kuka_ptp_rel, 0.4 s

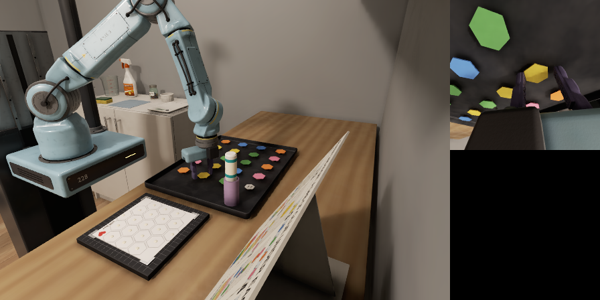R joints -37 46 -19 117 31 26 12, 476 179 804, 0 1 -100, -50 -87 -1, 43. Torso joints 517. Base. Camera 883 -437 1184, -45 80 -39, 88 48 -2

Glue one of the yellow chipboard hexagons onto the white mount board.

PTP_REL {A1 -0.63, A2 0.17, A3 -0.61, A4 -0.14, A5 -0.39, A6 0.28, A7 0.45}
GRIP(31.2)
